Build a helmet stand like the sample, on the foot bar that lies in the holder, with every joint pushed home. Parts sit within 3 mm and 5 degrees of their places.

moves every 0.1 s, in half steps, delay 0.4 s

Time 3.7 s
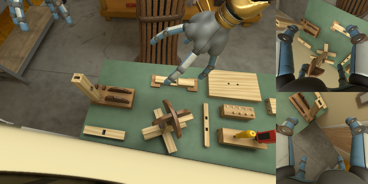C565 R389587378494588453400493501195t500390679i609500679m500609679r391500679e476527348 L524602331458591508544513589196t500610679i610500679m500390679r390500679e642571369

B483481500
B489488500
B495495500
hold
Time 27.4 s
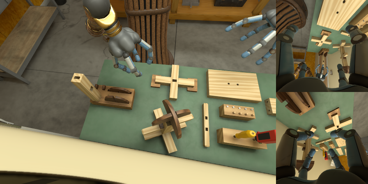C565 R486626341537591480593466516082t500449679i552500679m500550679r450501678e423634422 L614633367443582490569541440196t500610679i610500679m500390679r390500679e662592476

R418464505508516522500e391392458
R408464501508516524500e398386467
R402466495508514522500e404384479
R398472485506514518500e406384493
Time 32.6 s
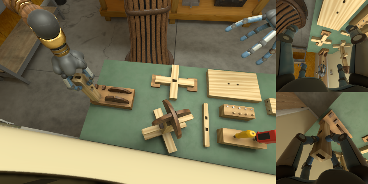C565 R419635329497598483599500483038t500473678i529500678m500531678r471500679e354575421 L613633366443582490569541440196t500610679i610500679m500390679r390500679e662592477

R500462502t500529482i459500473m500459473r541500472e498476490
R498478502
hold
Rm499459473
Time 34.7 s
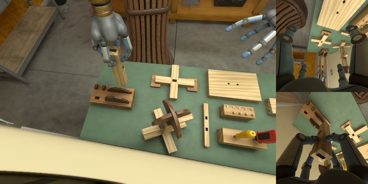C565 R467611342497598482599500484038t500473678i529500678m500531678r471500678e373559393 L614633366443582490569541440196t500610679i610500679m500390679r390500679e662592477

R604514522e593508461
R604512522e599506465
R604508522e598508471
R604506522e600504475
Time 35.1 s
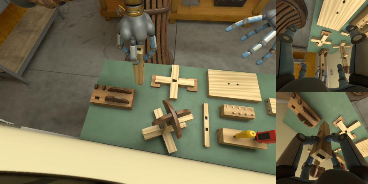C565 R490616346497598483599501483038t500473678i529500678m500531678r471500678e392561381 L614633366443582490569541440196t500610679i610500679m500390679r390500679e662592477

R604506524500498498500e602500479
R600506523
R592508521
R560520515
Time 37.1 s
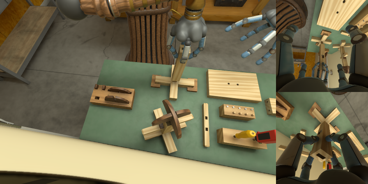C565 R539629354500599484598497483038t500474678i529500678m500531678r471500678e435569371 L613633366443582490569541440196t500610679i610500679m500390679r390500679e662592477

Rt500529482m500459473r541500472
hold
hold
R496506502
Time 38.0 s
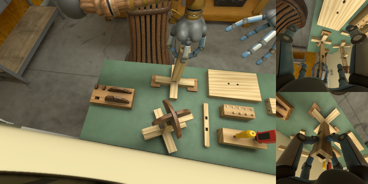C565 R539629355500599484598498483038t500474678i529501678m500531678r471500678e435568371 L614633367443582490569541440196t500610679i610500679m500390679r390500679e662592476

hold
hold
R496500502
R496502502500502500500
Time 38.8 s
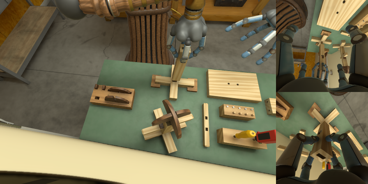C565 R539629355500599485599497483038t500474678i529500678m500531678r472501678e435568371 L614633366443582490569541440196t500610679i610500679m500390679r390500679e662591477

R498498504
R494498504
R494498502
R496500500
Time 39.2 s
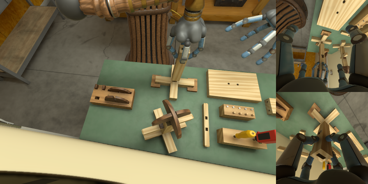C565 R539630355500599485598497483038t500474678i529500678m500531678r472501678e435569371 L614633367443582490569541440196t500610679i610500679m500390679r390500679e662592477

R500500500
R502498500
R500500502
R498504504
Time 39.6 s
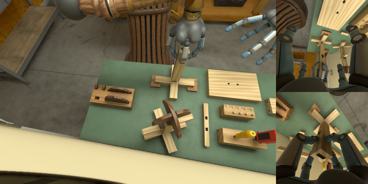C565 R538630355500599485598497483038t500474678i529500678m500531678r472501678e434569371 L614633367443582490569541440196t500610679i610500679m500390679r390500679e662592477

R496504504
hold
hold
hold
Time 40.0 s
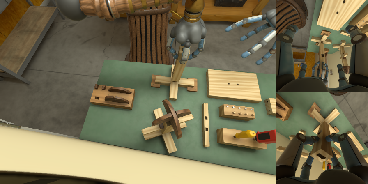C565 R539631355500599485598497483038t500474678i529500678m500531678r472501678e435569371 L614633366443582490569541440196t500610679i610500679m500390679r390500679e662592477

R498510502
R498524502
R498530502
R498524502e504508502
R498518504e504502500
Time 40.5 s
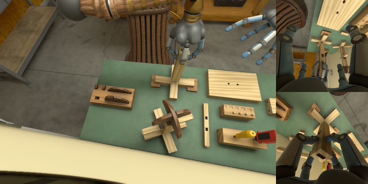C565 R539632355500599485598497483038t500474678i529500678m500531678r472501678e434570371 L614633367443582490569541440196t500610679i610500679m500390679r390500679e662592477

R498512504
hold
hold
R498508502
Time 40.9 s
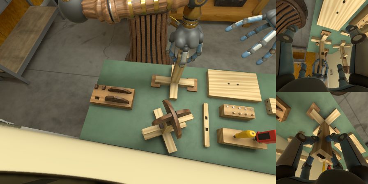C565 R539638355500599485598497483038t500474678i529500678m500531678r472501678e434573372 L614633366443582490569541440196t500610679i610500679m500390679r390500679e662592477

hold
Rt500522488i468500482m499468482r532499481 L496500500500498498500t500497500i497500500m500503500r503500500
Rt500508496i488500495m500488495r512500495 L492504492502494498500t500492500i491500500m500509500r509500500
Rt500499500i501500500m500500501r500500501 L486510484502488498500t500488500i488500500m500512500r512500500
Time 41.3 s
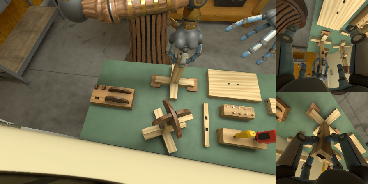C565 R539639355500599485598497483038t500474678i529500678m500531678r471501678e434573372 L614633367443582490569541440196t500610679i610500679m500390679r390500679e662592477

Rt500499500m500501500r499500500 L480518472502482496500t500489500i489500500m500511500r511500500e490516484
Rt500498500i502500500m500501500r499500500 L473522464502476492500t500492500i489500500m500511500r511500500e488520480
Rt500498500i502500500m500501499r499500499 L469526460502474492500t500495500i489500500m500511500r511500500
R496496504t500493500i505500500m500505499r495500499 L469526458502472492500t500495500i489500500m500511500r511500500
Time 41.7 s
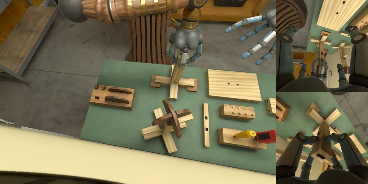C565 R539639355500599485598497483038t500473678i530501678m500531678r471501678e435573372 L613634366444582490570541442193t500606679i606500679m500394679r394500679e662592476

R496476504t500487500i512500500m500512499r488500499 L469526458502470492500t500494500i489500500m500511500r511500500
R498454502t500483500i516500500m500517500r483500500 L469528458502470492500t500493500i489500500m500511500r511500500
R498428502t500482501i519500501m500519501r481500501 L467528456502472492500t500492500i488500500m500512500r511500500
R494412504t500482501i519499501m500519501r481499501 L469528456502472492500t500491500i488500500m500512500r512500500
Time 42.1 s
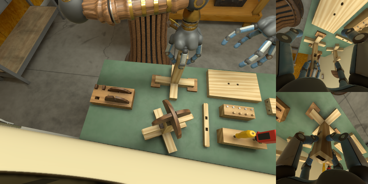C565 R539640355500599485598497483044t500470678i532501678m500534679r468501679e434573372 L608639358450585483580539455166t500594679i592500679m500408679r408500679e659595472

R470418512496492496500t500482500i519499500m500518500r482499500e468460492 L469528456502470492500t500491500i488500500m500512500r512500500
R440436521492484490500t500482500i519500500m500519500r481500500 L469528456504470494500t500491500i488500500m500512500r512500500
R414458527490478486500t500482500i519500500m500519500r481500500 L467528456504472494500t500491500i488500500m500512500r512500500
R402480529488474484500t500482500i519500500m500519500r481500500 L465528456504472492500t500491500i488500500m500512500r512500500
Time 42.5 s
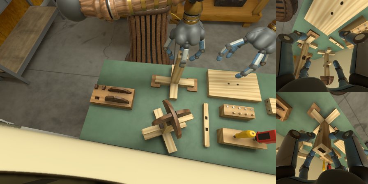C565 R539631355501599485598497483076t500453679i547501678m500549678r453501679e434569371 L602646347459588475590535475145t500586679i578500679m500422679r422500679e657598465

R400502527488472484500t500482500i519500500m500519500r481500500e363528550 L467528456504470494500t500490500i488500500m500512500r512500500
R404518523490474484500t500482500i519500500m500519500r481500500e363532564 L471526458504472494500t500488500i488500500m500512500r512500500
R412528521492476484500t500480500i519500500m500519500r481500500e371536576 L473526460504474494500t500488500i487500500m500513500r513500500
R416536519494478486500t500482500i519500500m500518500r482500500 L475526460504474496500t500488500i487500500m500513500r513500500
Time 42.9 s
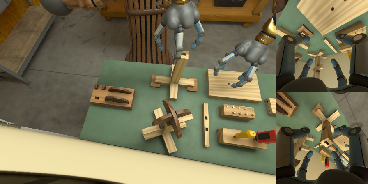C565 R528616358509598480599490493121t500431679i569500679m500571679r431500679e419565372 L596653337469590471595531496120t500575679i564500679m500436679r435500679e653601456

R418538519494478486500t500484499i517500499m500515499r482500499e377516592 L473526460506474496500t500487500i488500500m500512500r513500500
R416536521494478484500t500491500e373470594 L471524460506474496500t500487500i494500500m500506500r506500500
R412534525494478484500t500493500m500504500e377432594 L471524460504474496500t500487500i495500500m500505500r505500500
R410532533496480484500e388448608 L471526460506474496500t500494499i498500499m500502499r502500499
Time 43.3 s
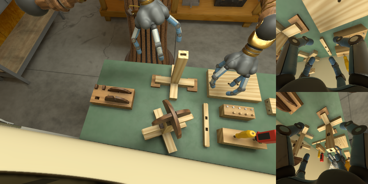C565 R508619363525593474596478515167t500407679i593500680m500594679r408500679e388572386 L590659327479593469595527517092t500561679i550500679m500450679r450500679e647604444

R413528541498480486500t500499499 L473528458506474496500t500492497i485500495m500515495r515500495
R417522547498482486500 L473530460504474496500t500496500i499500500m500501500r501500500
R427516547498486488500t500501500 L480534470504480496500t500494498i492500497m500508497r508500497
R445512537500490492500 L490534486502490498500t500503501i506500502m500494502r494500502
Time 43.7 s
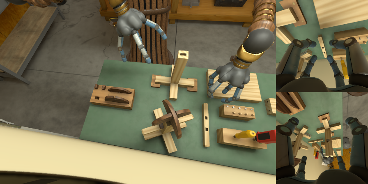C565 R491627367540588475590469532195t500391679i609500679m500609678r390500678e361567407 L585665318487595470590524537066t500545679i540500679m500460679r460500679e640606433

R466508524500492496500 L498528498t500500501
R486504512
L504502502498500500500t500498501
hold
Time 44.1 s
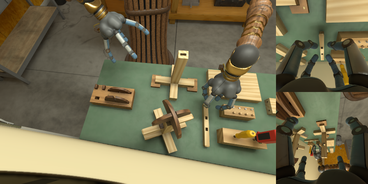C565 R474632377552583478581461544195t500390678i610500678m500610679r390500678e343565435 L580673310495596474582519554052t500538678i533500677m500467677r467500677e631607421

hold
hold
R500498504 L500498502
L502498502
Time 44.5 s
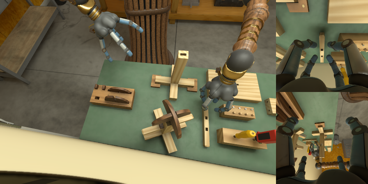C565 R469634380554582480578460547195t500390679i610500678m500610679r390500678e339563442 L579676309495596473581519555056t500538679i537500678m500463678r463500678e630608421

hold
hold
hold
L500520504
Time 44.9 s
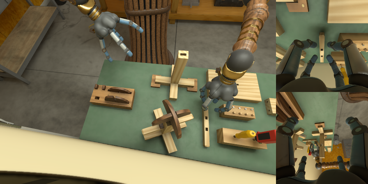C565 R469634380554582480578460547195t500390679i610500678m500610679r390500678e339562442 L579676309495596473581519555056t500538679i537500678m500463678r463500679e630608422

L500544504
L500556504
L500556504
L502552504
L500542504
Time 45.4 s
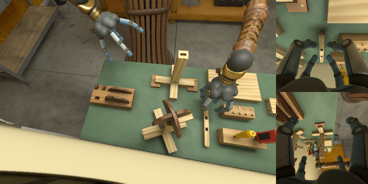C565 R469633380554582480578460547195t500390679i610500678m500610679r390500678e339562442 L580678309495596473581519555056t500538679i537500678m500463678r463500679e629609422

L500522502
hold
hold
hold
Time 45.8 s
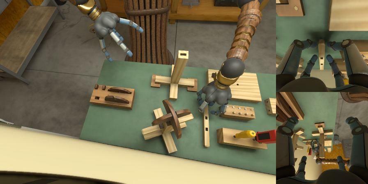C565 R469634380554582480579460547195t500390679i610500678m500610679r390500678e339562441 L580691309495596473581519555056t500538679i537500678m500463678r463500679e626613423

hold
Lt500495500i496500500m500504500r504500500
hold
Lt500495500i496500500m500504500r504500500
Lt500495500i496500500m500504500r504500500
Lt500495500i496500500m500504500r504500500
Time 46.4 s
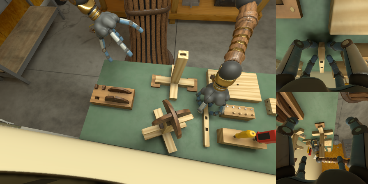C565 R469634380554582480578460547195t500390679i610500678m500610679r390500678e339562441 L580693309495596473581519555055t500537679i537500679m500463679r463500679e625614424

Lt500495500i496500500m500504500r504500500
Lt500495500i495500500m500505500r505500500
Lt500499500i499500500m500500501r505500500
Li501500500m500499500r505500500
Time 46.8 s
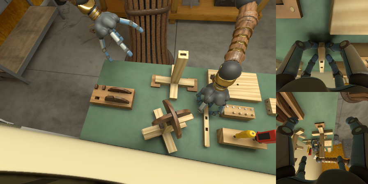C565 R469634380554582480578460547195t500390679i610500678m500610679r390500678e339562442 L580693309495596473581519555044t500531679i532500679m500468679r468500679e625614424

Lt500496499i496501499m500504499r502500499
Lt500491496i489501495m499512495r508500496
Lt500487494i482501492m499518492r513499493
L500490502t500487494i481501491m499519491r516499492
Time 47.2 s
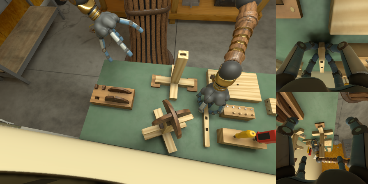C565 R469634380554582480578460547195t500390679i610500678m500610679r390500678e339562442 L580693309495596473581519555039t500528679i530499679m501469680r472500679e625614424

L500472502i483503491m498515492r514497492
L502458502i486507493m495513493r513495493
L502452502t500490495i487510494m493512494r512493494
L500450502i487511494m493511494
L500446502e514478490
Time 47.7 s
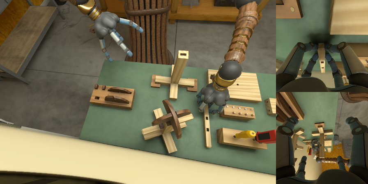C565 R469634380554582480579460547195t500390679i610500678m500610679r390500678e339562442 L579693309495596473581519555029t500524678i525495677m503476677r476503677e625614424

L500440502i487512494m492511495r512491494e516476488
L500432502i487513494e516476488
L500438502i487514494m491511495r511490494e512478488
L500450502e508480488
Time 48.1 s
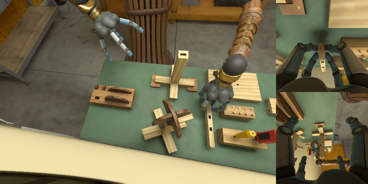C565 R469634380554582480578460547195t500390679i610500678m500610679r390500678e339562442 L580683309496596473581519555027t500523678i525495677m504476677r477504677e627611423

L500468502i487514493m490512494r512490494
hold
hold
L500498502498500500500t501490494m489512494r512489493
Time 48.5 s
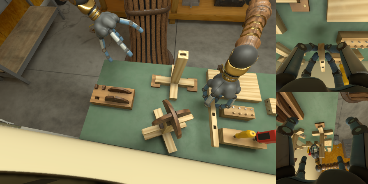C565 R469633380554582480578460547195t500390679i610500678m500610679r390500678e339562442 L580670309496596473581519555028t500523678i525495677m504476677r477503677e631606421

hold
Lt501490494m488512493r512488493
L504496506500504500500
L510494512500512500500
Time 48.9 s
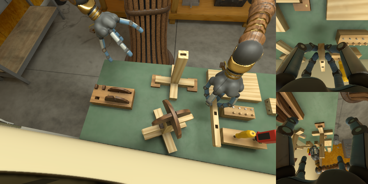C565 R469634380554582480578460547195t500390679i610500678m500610679r390500678e339562442 L580666309496596473581519555028t500523678i525495677m504476677r477503677e632605421

L516492520498520500500t501490495m487512494
L522488526498528500500
L526488530498534500500
L528488532498536500500
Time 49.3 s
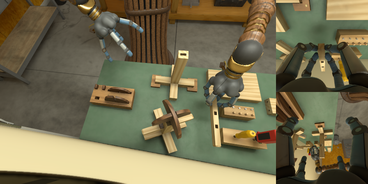C565 R469634380554582480578460547195t500390679i610500678m500610679r390500678e339562442 L580666310495596473582519554028t500523678i525495677m504476677r477503677e632605421

L528488532500536502500
L524486530500536502500
L522486530500536500500
L522486530500536500500
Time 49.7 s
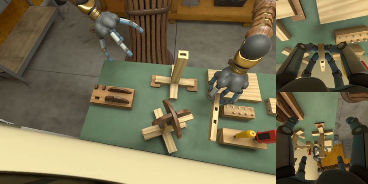C565 R469633380554582480578460547195t500390679i610500678m500610679r390500678e339562442 L584664315490596473591519536028t500523678i525495677m503476677r477503677e638603427

L522486530500536500500
L520486528500536500500t501490495
L520486528500536502500t501490495
L518486528500536502500t501490495
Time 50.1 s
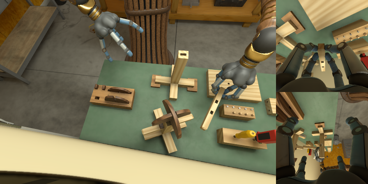C565 R469634380554582480578460547195t500390679i610500678m500610679r390500678e339562442 L589662321483596476598519510028t500523678i525495677m503476677r477503677e645600433

L518488528500536500500t501490495
L518488528500536500500t501490495
L518488526500536502500t501490495
L518488526500536502500t501490495m487512493
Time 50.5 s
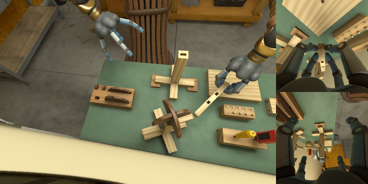C565 R469634380554582480578460547195t500390679i610500678m500610679r390500678e339562442 L594659327477596482596520482028t500523678i525495677m503476677r477503677e650596437

L518490526500536500500t501490495
L520490526500536500500t501490495
L518490524500536502500t502490494
L518490524500536502500t502490494
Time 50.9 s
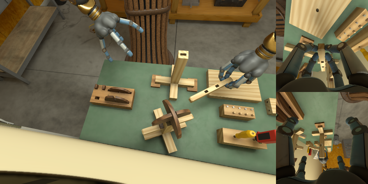C565 R469634380554582480578460547195t500390679i610500678m500610679r390500678e339562441 L598657333473596488588520457028t500523678i525495677m503476677r477503677e653592439

L518490524500536500500t502490494
L516490524500534500500t502490495
L500492520502528500500t502490495
L480494514502516500500t502490495
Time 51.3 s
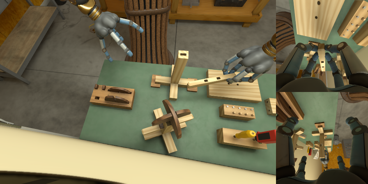C565 R469634380554582480579460547195t500390679i610500678m500610679r390500678e339562441 L602655338470595496572520434028t500523678i525495677m503476677r477503677e656588440

L474496510500506500500t502490495
L486498506500502500500t502490495
L496498504t502490495
Lt502489495
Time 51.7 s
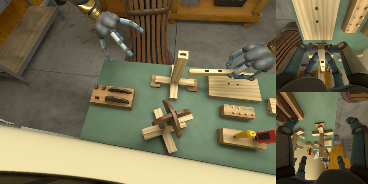C565 R469633380554582480579460547195t500390679i610500678m500610679r390500678e339562441 L605653343470595503554520418028t500524677i524495677m503476677r477503677e658584440

Lt502489495
L494498500500500502500t502490495
L484500498500502502500t502490494
L480500498500504502500t502490494
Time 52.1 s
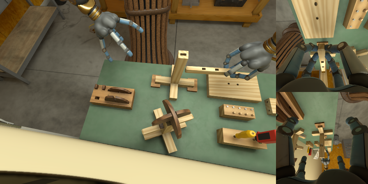C565 R469634380554582480579460547195t500390679i610500678m500610679r390500678e339562441 L601653344471595505551520416028t500524677i524495677m503476677r477503677e657584439

L480500502t502490494
L482498504t502490495
L480498506t502490495
L484498506t502490495
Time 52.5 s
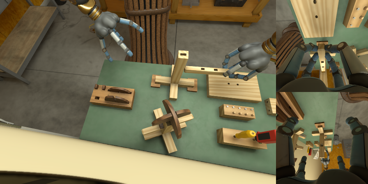C565 R469633380554582480579460547195t500390679i610500678m500610679r390500678e339562441 L599653344470595505550520416028t500523677i525495677m503476677r477503677e657584439

Lt502489495
Lt502489495
Lt502489495
Lt502490494
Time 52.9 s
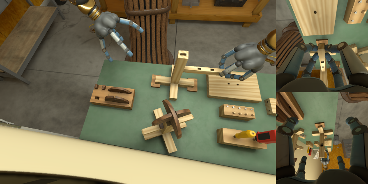C565 R469633380554582480579460547195t500390679i610500678m500610679r390500678e339562441 L595654344470595505549521416028t500524677i525495677m503476677r477503677e656585437

L488498504t502490494
L468498506t502490494
L450498511t502490495
L444498511t502490495e484516484
L442498511t502490495
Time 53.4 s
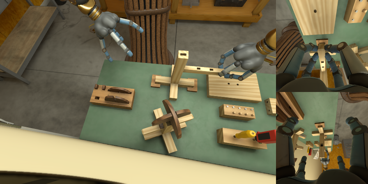C565 R469634380554582480579460547195t500390679i610500678m500610679r390500678e339562441 L595654344470595505550521416028t500523678i525495677m503476677r477503677e656585437

L442498511t502489495
L442498513t502489495
L442498513t502490495
L444498513t502490494
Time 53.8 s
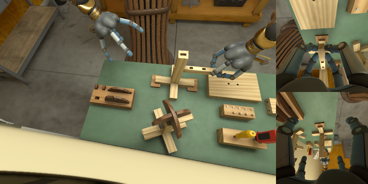C565 R469633380554582480579460547195t500390679i610500678m500610679r390500678e339562441 L584654346470595505549521416028t500524677i525495677m503476677r477503677e654587436

L450498511t502490494
L458500509t502490495
L470500506t502490495
L480498506t502490495
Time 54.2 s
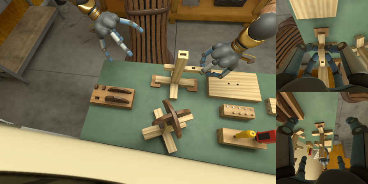C565 R469634380554582480579460547195t500390679i610500678m500610679r390500678e339562441 L572654348470595505550520416028t500523678i525495677m503476677r477503677e651589432

Lt502489495
Lt502489495
Lt502490495
Lt502490494
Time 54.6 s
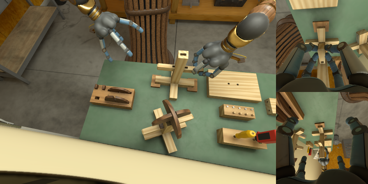C565 R469634380554582480579460547195t500390679i610500678m500610679r390500678e339562441 L563654350470595505550520416028t500524678i525495677m503476677r477503677e649590429

Ri502500500r498500500 Lt502490494
Ri511500496r489500496 Lt502490495
Ri519500491r477500489 Lt502490495
Ri524500487r471500483 Lt502490495
Ri523500486r477500485 Lt502489495
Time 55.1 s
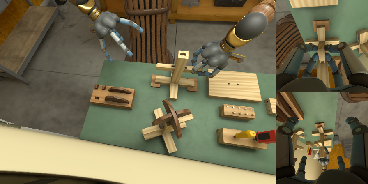C565 R469634380554582480579460547195t500390679i610500678m500610679r390500678e339562441 L563654350470595505549520416028t500523678i525495677m503476677r477503677e648590428

Ri519500486r485500488 Lt502489495
Lt502490495
Ri506500495r496500496 Lt502490494
Lt502490494
